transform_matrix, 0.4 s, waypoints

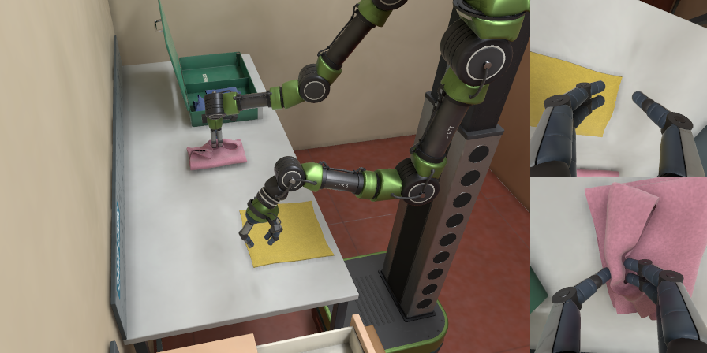R 581 -450 842, -1 -8 -100, 4 100 -8, 17, tips 0 -17 145, 12 16 146, -12 17 146. L 552 163 928, 5 1 -100, 98 17 5, 37, tips 0 28 146, 12 -27 147, -12 -27 147. Base. Camera 769 1068 1953, -19 -74 -65, -97 24 1
right matrix: -0.999 0.040 -0.005 0.581 0.040 0.996 -0.083 -0.450 0.002 -0.083 -0.997 0.842; gripper: 0.017; thumb: 0.000 -0.017 0.145; index: 0.012 0.016 0.146; middle: -0.012 0.017 0.146
left matrix: -0.167 0.985 0.050 0.552 0.986 0.167 0.007 0.163 -0.001 0.051 -0.999 0.928; gripper: 0.037; thumb: 0.000 0.028 0.146; index: 0.012 -0.027 0.147; middle: -0.012 -0.027 0.147
base: 0.000 0.000 0.000

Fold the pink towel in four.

right matrix: -0.999 0.040 -0.003 0.581 0.040 0.989 -0.139 -0.465 -0.003 -0.139 -0.990 0.847; gripper: 0.018; thumb: 0.000 -0.019 0.145; index: 0.012 0.017 0.146; middle: -0.012 0.018 0.146
left matrix: -0.167 0.985 0.050 0.552 0.986 0.167 0.006 0.163 -0.002 0.051 -0.999 0.928; middle: -0.012 -0.026 0.147
